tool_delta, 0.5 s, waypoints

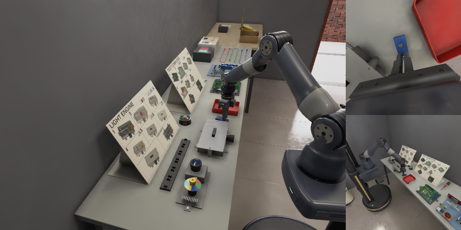R 275 739 1157, 0 100 1, 55 -1 84, 8. Base. Camera 771, -1 53 85, 100 2 0

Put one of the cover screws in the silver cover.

R500494407500500480492 B500500500
